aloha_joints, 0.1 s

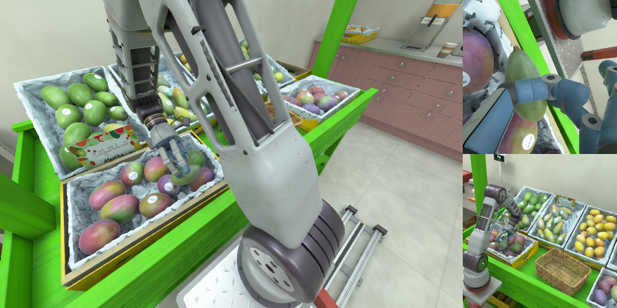R joints -6 31 111 4 90 -154, 599 47 197, -79 -2 -61, -57 39 73, 31, tips 18 27 98, 18 74 147, -18 13 144, -18 -47 148. Torso joints 399. Base. Camera 279 138 572, 54 -45 -71, -64 -77 0
[-0.101, 0.537, 1.942, 0.062, 1.574, -2.684, 0.24, 0.018, 0.027, 0.098, 0.018, 0.074, 0.147, -0.018, 0.013, 0.144, -0.018, -0.047, 0.148, 0.399, 0.000, 0.000, 0.000]

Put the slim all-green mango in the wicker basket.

[-0.019, 0.468, 1.932, 0.049, 1.611, -2.667, 0.24, 0.018, 0.027, 0.098, 0.018, 0.074, 0.147, -0.018, 0.002, 0.140, -0.018, -0.032, 0.147, 0.399, 0.000, 0.000, 0.000]
